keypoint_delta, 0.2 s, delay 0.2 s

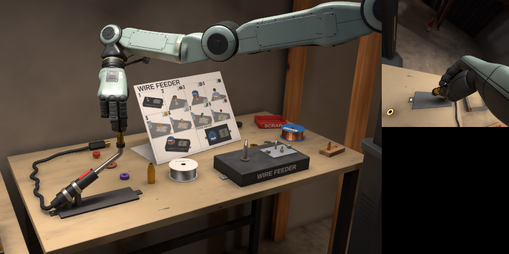R -199 437 1186, 0 100 1, 6 1 -100, 2, tips 20 43 149, 31 64 150, 8 65 150, -13 52 68. Base. Camera 675, 1 35 94, 100 -2 0

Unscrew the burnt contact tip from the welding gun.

R500500500507500514492500483t499493499i500512500m500509500r500498505 B500500500
